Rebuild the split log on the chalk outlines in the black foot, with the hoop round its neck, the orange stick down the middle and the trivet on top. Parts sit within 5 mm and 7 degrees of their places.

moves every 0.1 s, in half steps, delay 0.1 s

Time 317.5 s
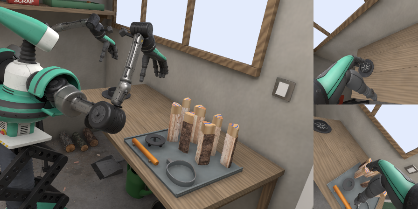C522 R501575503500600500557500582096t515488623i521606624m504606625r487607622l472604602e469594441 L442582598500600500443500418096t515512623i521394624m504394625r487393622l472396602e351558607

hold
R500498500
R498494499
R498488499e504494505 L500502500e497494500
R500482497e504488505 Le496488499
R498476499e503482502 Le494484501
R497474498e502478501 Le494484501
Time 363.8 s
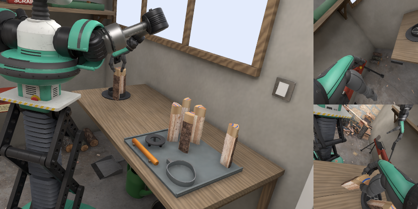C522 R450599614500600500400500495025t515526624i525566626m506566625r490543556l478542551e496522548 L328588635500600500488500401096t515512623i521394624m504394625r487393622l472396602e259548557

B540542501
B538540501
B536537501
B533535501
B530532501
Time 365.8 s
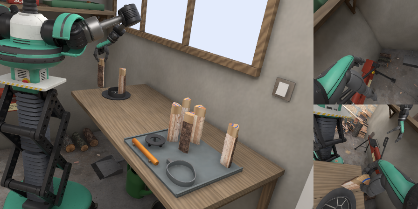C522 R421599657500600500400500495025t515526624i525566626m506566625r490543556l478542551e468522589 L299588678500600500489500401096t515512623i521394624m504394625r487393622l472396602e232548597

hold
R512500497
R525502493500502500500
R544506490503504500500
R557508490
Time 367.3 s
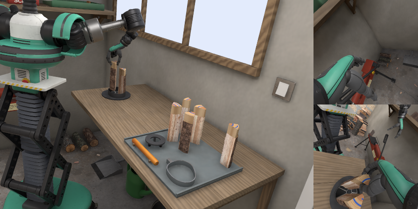C522 R442602655500600501400500497025t515526624i525566626m506566625r490543556l478542551e474527582 L299588678500600500489500401096t515512623i521394624m504394625r487393622l472396602e232548597

hold
R500498500
R503500500501498498500
R504504498
R503508500
R501510498
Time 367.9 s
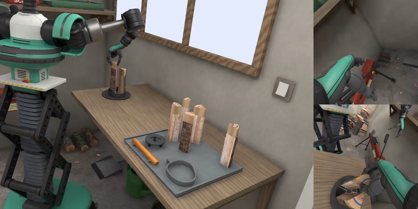C522 R442603655501600502400501497025t515526624i525566626m506566625r490543556l478542551e474527582 L299588678500600500489500401096t515512623i521394624m504394625r487393622l472396602e232548597

R500510500
R500510500
R500510500
R500510500
R501510498
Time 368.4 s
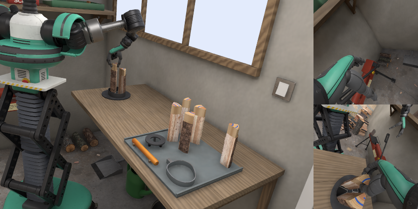C522 R442606655501600502400501497025t515526624i525566626m506566625r490543556l478542551e474528583 L299588678500600500489500401096t515512623i521394624m504394625r487393622l472396602e232548597

R500510500
R500510500
R500510500
R500510500
R500510500
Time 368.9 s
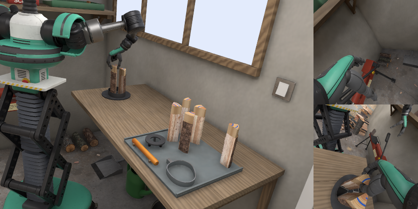C522 R443609655501600502400501497025t515526624i525566626m506566625r490543556l478542551e474529584 L299588678500600500489500401096t515512623i521394624m504394625r487393622l472396602e232548597

R500510500
R500510500
R500510500
R500510500
R498510499
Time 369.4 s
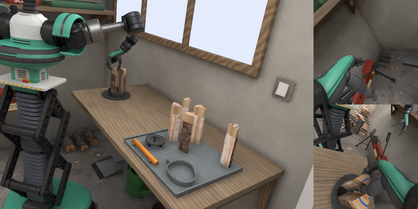C522 R443612655501600501400501497025t515526624i525566626m506566625r490543556l478542551e474531584 L299588678500600500489500401096t515512623i521394624m504394625r487393622l472396602e232548597

R498510499
R498510499
R501512498t501519495
R501512498
R500498500
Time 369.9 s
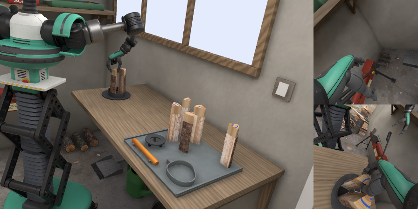C522 R442614655501600502400501497025t515526624i525565626m506565625r490543556l478542551e474532585 L299588678500600500489500401096t515512623i521394624m504394625r487393622l472396602e232548597

hold
hold
R501498498
hold
hold
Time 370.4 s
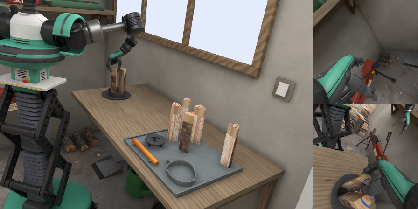C522 R443614655501600502400501497025t514526624i525565625m506565625r490543556l478542551e474531585 L299588678500600500489500401096t515512623i521394624m504394625r487393622l472396602e232548597

R500500500t501512497i499493498m500495498
Rt500502500i500499500m500499500
Rt500499500i500501500m500501500
Rt500499500i500502500m500502500
Rt500498500i500502500m500502500
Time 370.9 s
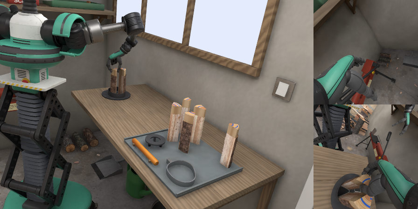C522 R443614655501600502400501497028t514523625i525567626m506567625r490543556l478542551e474531585 L299588678500600500489500401096t515512623i521394624m504394625r487393622l472396602e232548597

Rt500498500i500502500m500503500
Rt500494500i499507500m500506500r500498502l500499502
Rt501496500m500506500r500499504l501498503
Rt501498500r500498507l501498506
Rl500499503
